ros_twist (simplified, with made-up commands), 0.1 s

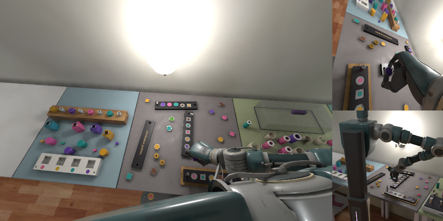R 235 -171 97, 0 0 -100, 73 68 0, 13, tips 17 27 106, 18 66 108, 7 45 62, -10 43 56, -22 42 51. Base. Camera 118 -17 753, 52 -9 -85, -17 -99 0

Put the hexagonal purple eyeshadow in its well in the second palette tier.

twist: {linear: {x: 0.217, y: 0.018, z: -0.049}, angular: {x: 0.00, y: 0.00, z: 0.00}}
gripper: {position: 0.000}
thumb: {thumb_x: 0.000, thumb_y: 0.000, thumb_z: 0.000}
index: {index_x: 0.000, index_y: 0.000, index_z: 0.000}
middle: {middle_x: 0.000, middle_y: 0.000, middle_z: 0.000}
ring: {ring_x: 0.000, ring_y: 0.000, ring_z: 0.000}
little: {little_x: 0.000, little_y: 0.000, little_z: 0.000}
cmd_vel: {linear: {x: 0.000, y: 0.000}, angular: {z: 0.00}}
